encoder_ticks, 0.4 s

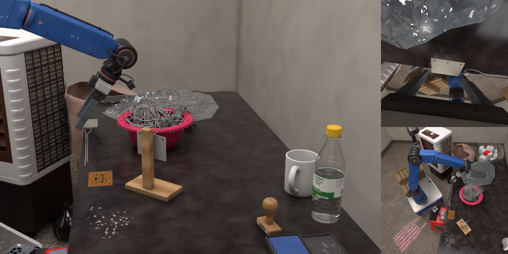R joints -60 17 99 8 98 14, 498 402 15, -40 -40 -82, 71 -71 0, 106. Camera 1749 -672 564, -55 76 -34, 81 59 0
1365,2244,3169,2143,3161,2203,106

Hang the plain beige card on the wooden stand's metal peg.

1366,2248,3176,2145,3151,2204,106
